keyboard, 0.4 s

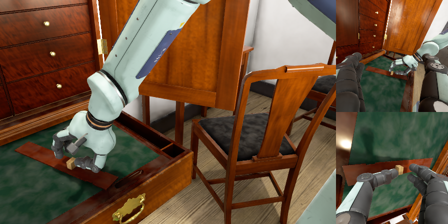R -223 473 563, -42 88 23, -78 -48 40, 27, tips 0 5 167, 15 54 178, -15 54 178. L -389 254 400, 40 7 92, 88 -30 -36, 152, tips 0 92 177, 15 -91 178, -15 -91 178. Camera 1305, 0 49 87, 100 -1 0

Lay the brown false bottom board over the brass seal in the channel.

R> a8 f16 w4
